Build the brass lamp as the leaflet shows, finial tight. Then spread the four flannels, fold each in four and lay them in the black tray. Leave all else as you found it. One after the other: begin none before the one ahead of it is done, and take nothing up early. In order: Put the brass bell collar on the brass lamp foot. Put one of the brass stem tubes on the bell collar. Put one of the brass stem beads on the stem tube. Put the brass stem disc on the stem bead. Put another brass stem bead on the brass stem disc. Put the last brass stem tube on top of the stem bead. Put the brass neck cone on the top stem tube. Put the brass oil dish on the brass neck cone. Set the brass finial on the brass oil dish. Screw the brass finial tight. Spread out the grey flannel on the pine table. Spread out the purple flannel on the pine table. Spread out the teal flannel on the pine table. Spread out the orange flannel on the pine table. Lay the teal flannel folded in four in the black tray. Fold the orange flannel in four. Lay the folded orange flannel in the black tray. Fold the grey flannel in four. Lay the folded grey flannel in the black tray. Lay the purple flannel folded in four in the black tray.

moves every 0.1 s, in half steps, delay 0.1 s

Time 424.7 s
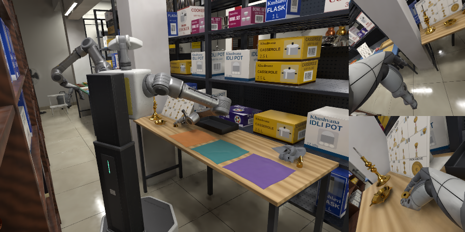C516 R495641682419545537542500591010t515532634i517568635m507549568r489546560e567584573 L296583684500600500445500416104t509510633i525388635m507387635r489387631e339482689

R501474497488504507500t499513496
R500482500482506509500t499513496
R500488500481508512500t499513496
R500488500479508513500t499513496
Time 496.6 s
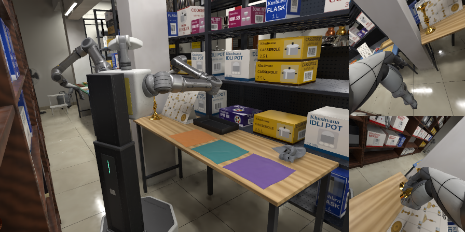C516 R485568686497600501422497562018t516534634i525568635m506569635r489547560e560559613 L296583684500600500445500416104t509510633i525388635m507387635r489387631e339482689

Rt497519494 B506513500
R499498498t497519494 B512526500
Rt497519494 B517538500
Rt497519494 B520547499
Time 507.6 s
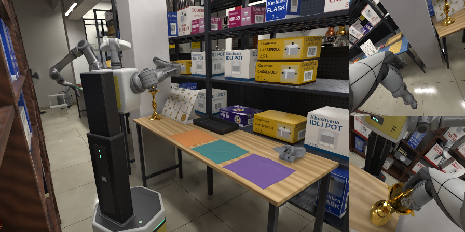C516 R446580749497600497411495455018t516533634i526567635m506568635r489547560e499535685 L272583723500600500445500416104t509510633i525388635m507387635r489387631e315482727

R500498496503536501500t493519494
R500500496503536501500t493519493e539496478
R500500496501536502500t493519493
R499498496500536500500t493519493
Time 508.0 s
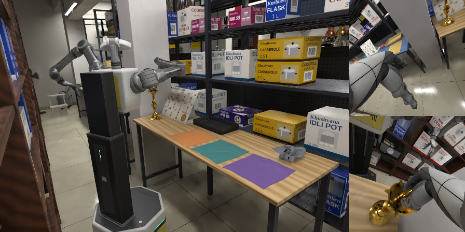C516 R446580749496600499402495480018t516533634i526567635m506568635r489547560e509534679 L272583722500600500445500416104t509510633i525388635m507387635r489387631e315481727

R499498498500534500500t494520494
R501498497501534502500t494520494
R501498497501536502500t494520494e526484479
R501498497501536502500t494520493
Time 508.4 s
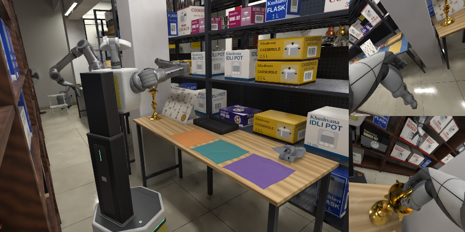C516 R446580749495600499400495507018t516533634i526567635m506568635r489547560e515532674 L272583722500600500445500416104t509510633i525388635m507387635r489387631e315482727

R499498498500534500500t494520493
R499498498500534500500t494520494
R499498498503534501500t494520494
R501498497502536499500t494520494
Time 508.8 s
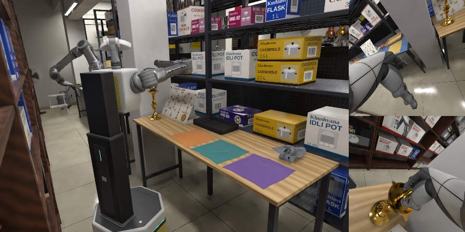C516 R446580749495600501406495533018t516533634i526566635m506567635r489547560e520527669 L272583723500600500445500416104t509510633i525388635m507387635r489387631e315482727

R501500497500536500500t494520493
R500500500500536500500t493520493e505462485
R502498499502534499500t493520493
R501498497502534499500t493520494
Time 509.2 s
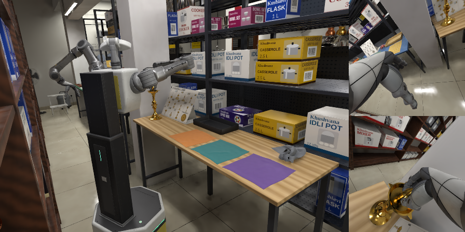C516 R446580749496600502418496557018t516533634i526567635m506568635r489547560e522519666 L272583722500600500445500416104t509510633i525388635m507387635r489387631e315482727

R502500499501536502500t493520494
R502500499501536502500t493520494
R502498499500536500500t493520493
R500500500500536500500t493520493e490480502
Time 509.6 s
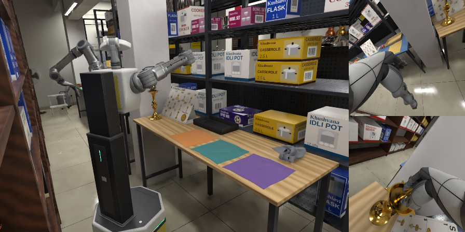C516 R446580749496600503436496577018t516533634i526567635m506567635r489547560e522512663 L272583722500600500445500416104t509510633i525388635m507387635r489387631e315482727

R500500500502534499500t493520493
R502498499502534499500t494520493m500492497
R502500499500536500500t494521493
R502500499500536500500t493520493
